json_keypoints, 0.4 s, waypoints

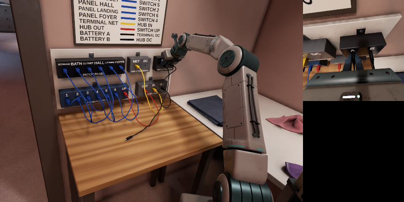R 280 -740 259, 41 -59 -69, -83 -56 -1, 11. Base. Camera 303 333 555, 2 -89 -45, -99 -8 11
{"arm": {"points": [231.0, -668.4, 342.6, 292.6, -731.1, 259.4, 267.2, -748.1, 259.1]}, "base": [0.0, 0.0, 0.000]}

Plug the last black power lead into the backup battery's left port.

{"arm": {"points": [237.3, -675.7, 344.0, 293.5, -740.6, 259.5, 276.8, -751.6, 259.3]}, "base": [0.1, -0.1, 0.000]}
